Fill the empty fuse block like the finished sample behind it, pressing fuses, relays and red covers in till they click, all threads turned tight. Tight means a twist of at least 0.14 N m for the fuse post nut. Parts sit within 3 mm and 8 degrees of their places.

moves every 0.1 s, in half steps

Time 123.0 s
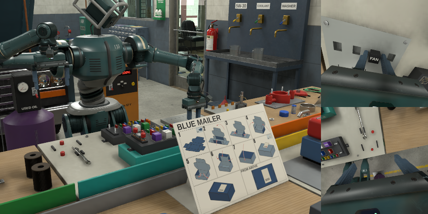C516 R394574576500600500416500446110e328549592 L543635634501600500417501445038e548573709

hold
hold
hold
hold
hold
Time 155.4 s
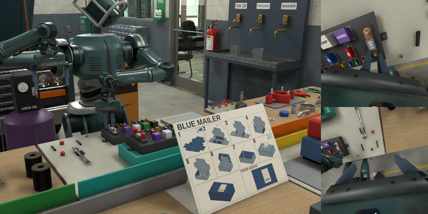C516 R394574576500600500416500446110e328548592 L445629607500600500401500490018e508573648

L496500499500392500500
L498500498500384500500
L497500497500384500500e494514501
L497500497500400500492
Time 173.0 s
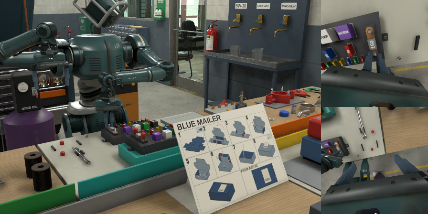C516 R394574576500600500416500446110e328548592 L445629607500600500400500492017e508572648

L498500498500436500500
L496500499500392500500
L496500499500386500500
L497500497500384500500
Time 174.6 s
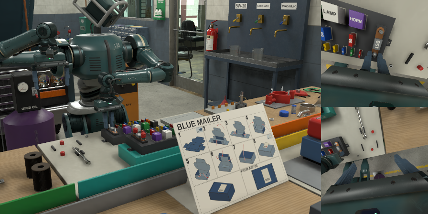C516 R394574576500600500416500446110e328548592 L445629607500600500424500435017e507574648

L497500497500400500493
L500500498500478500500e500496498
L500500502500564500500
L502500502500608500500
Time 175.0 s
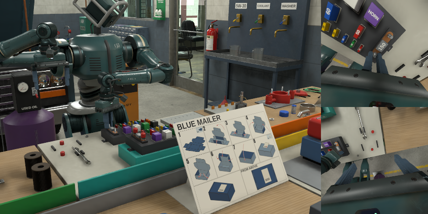C516 R394574577500600500416500446110e328548592 L445629607501600500437501422013e507574648

L502500502500616500497
L502500502498616500500
L502500502500608500500
L502500500500568500500e504486499
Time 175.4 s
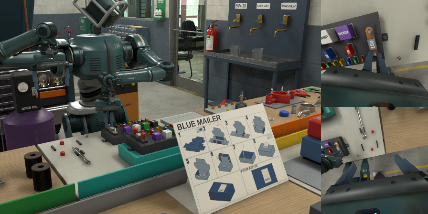C516 R394574576500600500416500446110e328548592 L445629607500600500401500485012e508572648

L500500500500526500500
hold
hold
L498500500500452500505
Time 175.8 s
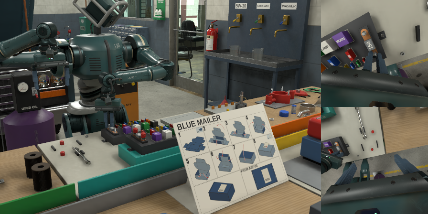C516 R394574576500600500416500446110e328548592 L445629607500600500400500506012e508570648

L496500499500404500500
L496500499500386500500
L497500497500384500500e496512501
L498502498500384500500
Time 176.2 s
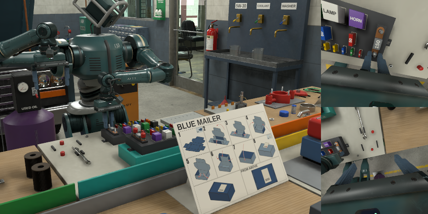C516 R394574576500600500416500446110e328548592 L445629607501600500424501435017e507574648

L497500497500400500493
L500500498500480500500
L502500502500566500500
L502500502500608500500e506482499
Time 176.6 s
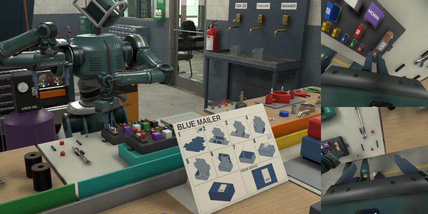C516 R394574577500600500416500446110e328548592 L444629607501600500437501422013e507575648

L504500501500616500500
L504500501498616500497
L504500499498600500505e506482499
L500500498500520500500
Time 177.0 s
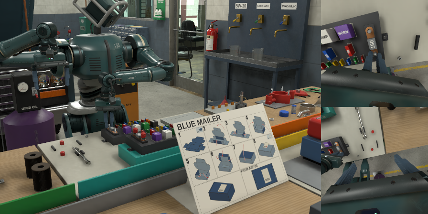C516 R394574576500600500416500446110e328548592 L445629607500600499400500493016e508571648

L498500498502434500500
L496500501500394500500
L498500498500386500500
L497500497500384500500e494516501
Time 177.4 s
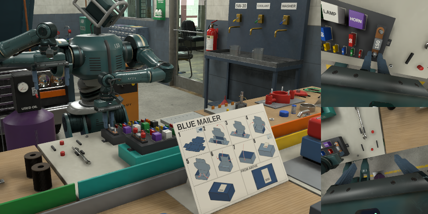C516 R394574576500600500416500446110e328548592 L445629607501600500417500444018e507574648

L497500497500398500492
L498500500500478500500
L501502504500564500500e506484499
L502500502500608500500
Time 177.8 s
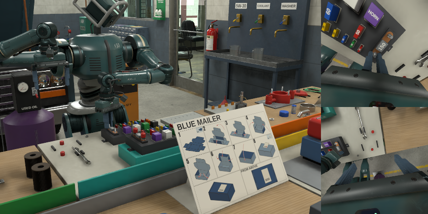C516 R394574576500600500416500446110e328548592 L445629607501600500437500422013e507574648

L502500502500616500500
L502500502500616500500
L502500502500600500505
L500500500500522500500
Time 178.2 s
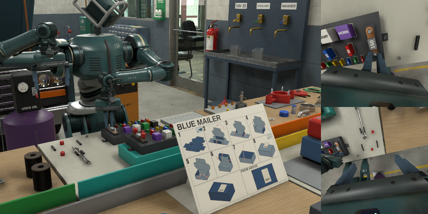C516 R394574576500600500416500446110e328548592 L445629607500600500400500492016e508571648

L500500500500466500500
hold
hold
hold
hold
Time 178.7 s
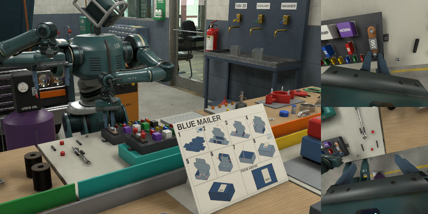C516 R394574576500600500416500446110e328548592 L445629607501600500403500477017e508572648

L498500498500470500500
L496500499500438502500
L496500499500426502500e498506500
L498500498500426500500
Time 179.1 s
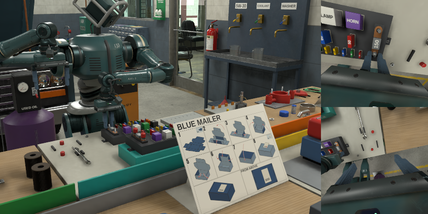C516 R394574576500600500416500446110e328548592 L445629607500600500417500444017e508574648

L497500497500428500500
L498500498500432500500
L500500498500456500500
L500500500500484500483
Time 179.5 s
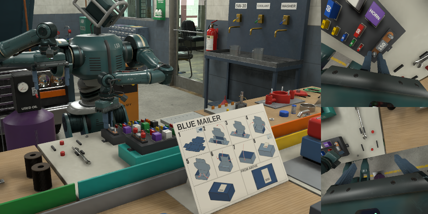C516 R394574576500600500416500446110e328548592 L444629606500600500450500414017e507575648

hold
hold
hold
L500500498500504500500
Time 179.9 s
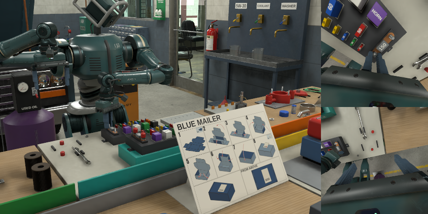C516 R394574576500600500416500446110e328548592 L444629607500600500451500413013e507576648

L500500500500516500500
L500500500500528500500
L500500498500524500500
hold
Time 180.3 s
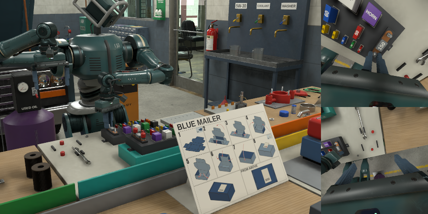C516 R394574576500600500416500446110e328548592 L444629607500600500441500419013e507575648

hold
L500500500500500500500
hold
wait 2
L500500500500500500510
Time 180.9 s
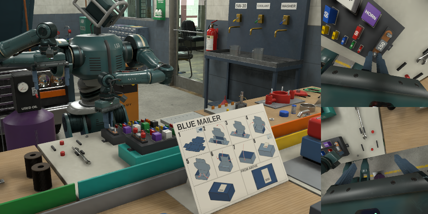C516 R394574576500600500416500446110e328548592 L444629607500600500440500420013e507575648

L500500500500500500507
hold
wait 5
L500502500500502500500
hold
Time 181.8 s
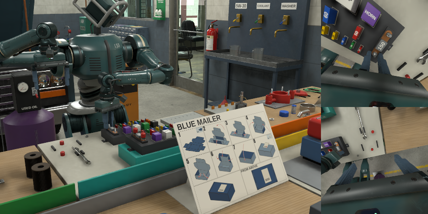C516 R394574576500600500416500446110e328548592 L444629607500600500439500421020e507575648

L500502500500502500500
hold
hold
R514504517500496500460 L500476498
R529510537500490500460 L502452502
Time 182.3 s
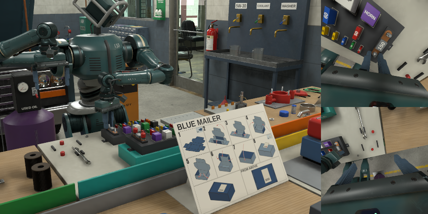C516 R395575578500600500416500445104e328548592 L444627607500600501439500421020e507575648

R543526554500484500460 L517438511498502500500
R551542564500480500460 L536434525500504500500
R551558564500478500460 L560442540500506500500
R548568559500478500460 L579452552500510500500
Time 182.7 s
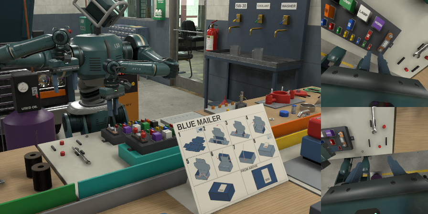C516 R405583590500600499425499434068e334548587 L452614612500600500437500423020e515569651

R542576552502478500460 L589464558500510500500e581476560
R539580547502478500466e536510478 L591472560502510500500e583456570
R533586540500478500500 L592478561502510500500e577462577
R528588535500478500500 L592482563502510500500e571480587
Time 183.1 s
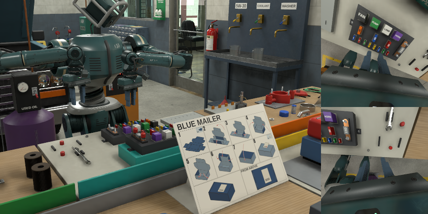C516 R414600600499600500437499422032e342551582 L471607624500600500431500428020e533562666

R523592530500478498500 L592488563500510500500e562492595
R520596524500478498500 L594490563500510498500
R514598517500478500500 L594492563502510498500
R511594512500480500500 L594494563502510500500
